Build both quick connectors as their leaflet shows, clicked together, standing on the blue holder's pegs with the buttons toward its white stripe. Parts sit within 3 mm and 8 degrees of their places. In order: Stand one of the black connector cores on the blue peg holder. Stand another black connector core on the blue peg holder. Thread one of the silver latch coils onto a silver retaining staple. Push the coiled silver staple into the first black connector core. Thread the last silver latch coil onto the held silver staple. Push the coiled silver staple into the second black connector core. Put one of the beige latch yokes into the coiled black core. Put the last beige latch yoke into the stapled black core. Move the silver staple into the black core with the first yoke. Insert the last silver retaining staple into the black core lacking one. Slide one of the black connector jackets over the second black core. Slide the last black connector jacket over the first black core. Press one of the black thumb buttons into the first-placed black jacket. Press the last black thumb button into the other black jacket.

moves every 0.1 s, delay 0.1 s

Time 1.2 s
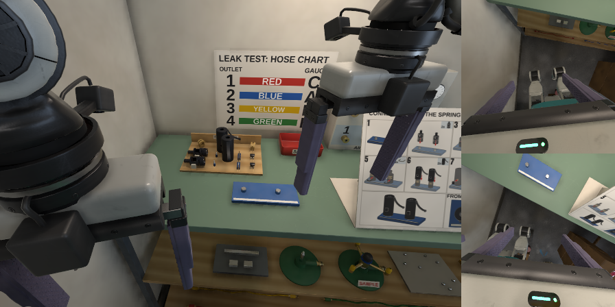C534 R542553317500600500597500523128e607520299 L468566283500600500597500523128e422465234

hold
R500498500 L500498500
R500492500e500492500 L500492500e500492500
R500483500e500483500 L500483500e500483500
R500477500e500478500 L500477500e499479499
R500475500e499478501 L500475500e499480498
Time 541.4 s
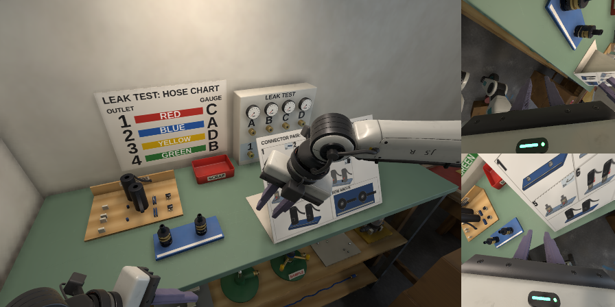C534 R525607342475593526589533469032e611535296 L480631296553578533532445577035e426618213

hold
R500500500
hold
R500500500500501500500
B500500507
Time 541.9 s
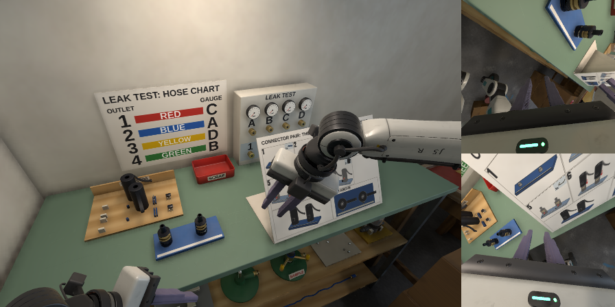C534 R528607342474593525588533467032e613536294 L480631296553578533532445577035e426618213

B500500520
L499500500 B500500535
R499500501 B500500548
B500500558
R499500500500499500500 B500500566
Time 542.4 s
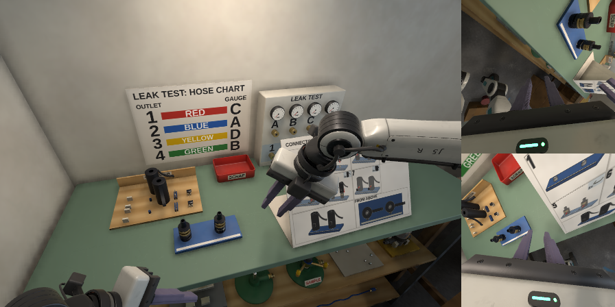C534 R523606343474593525589533469032e611534295 L477630295552578535529445578035e425617212

L499500500500499500500 B500500570
R499500500 B500500571
B500500570
B500500565
B500500557
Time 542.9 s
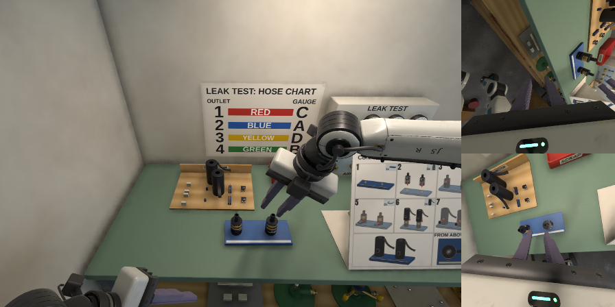C534 R516604348473593524590533471032e604533304 L471628299551578536528445579035e421615213

B500500547
R501500500 B500500535
L501500500 B500500521
R501500500
R502500499500501500500 L501500501500501500500
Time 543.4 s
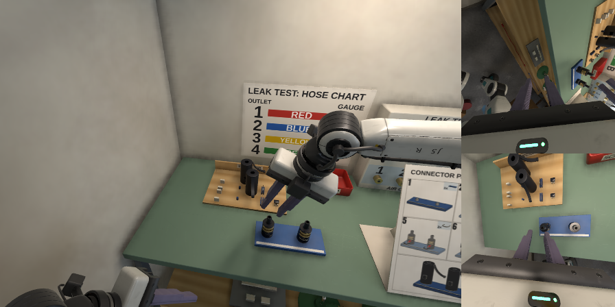C535 R525605341474593525589533468032e611534294 L478629295553578534531445578035e425616211

hold
hold
hold
R501498510497504502500
R502496520494507505500
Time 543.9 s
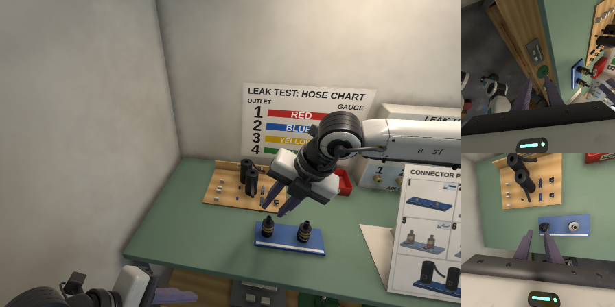C535 R526605342474593524587534464032e611534294 L478629295553578534532445577035e424616211

R502495527492509506500
R502495530491511507500
R502496530491512508500
R502497529491513508500
R501497529491513508500
